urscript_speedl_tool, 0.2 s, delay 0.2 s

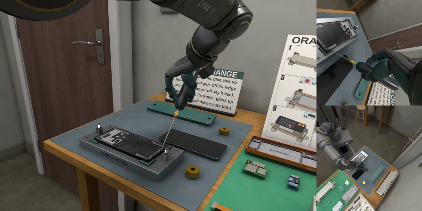R 62 167 519, 20 93 30, -83 0 56, 21, tips 12 22 104, 20 55 105, 5 56 106. Base. Camera 286, 1 34 94, 100 -2 0

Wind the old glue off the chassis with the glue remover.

speedl(in_tool([-0.012, -0.002, 0.007, 0.00, 0.00, 0.00]), a=5)
rq_move(236)
set_thumb([0.000, 0.000, 0.000])
set_index([0.000, 0.000, 0.000])
set_middle([0.000, 0.000, 0.000])
set_base([0.000, 0.000, 0.00])
